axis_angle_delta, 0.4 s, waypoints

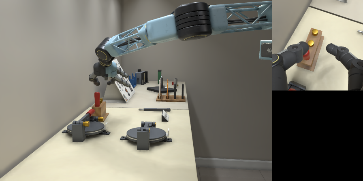R 711 -638 1105, -14 -75 -65, -98 17 1, 36, tips 0 -31 176, 30 122 159, 0 28 178, -30 125 157. Camera 1141 934 1345, -36 -92 -17, -93 36 0

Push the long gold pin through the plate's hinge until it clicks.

position: 1.2 -5.3 -7.4; rotation: -0.54 -0.84 0.00 0.7; gripper: 3.5; thumb: 0.0 0.0 0.0; index: 0.0 0.3 -0.3; middle: 0.0 0.0 0.0; ring: 0.0 -0.1 0.1
